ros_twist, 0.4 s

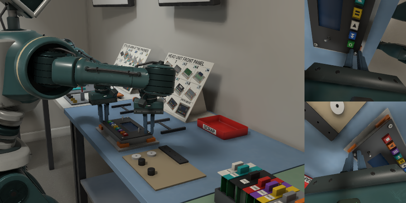R 430 -197 52, 0 0 -100, -75 66 0, 13. L 365 30 52, 0 -1 -100, -98 19 0, 13. Base. Camera -311 -1129 507, 61 75 -27, 78 -63 0

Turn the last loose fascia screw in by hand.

right_twist: {linear: {x: 0.000, y: 0.000, z: 0.000}, angular: {x: 0.00, y: 0.00, z: -0.01}}
right_gripper: {position: 0.000}
left_twist: {linear: {x: 0.000, y: 0.000, z: -0.001}, angular: {x: 0.00, y: 0.00, z: -0.01}}
left_gripper: {position: 0.000}
cmd_vel: {linear: {x: 0.000, y: 0.000}, angular: {z: 0.000}}
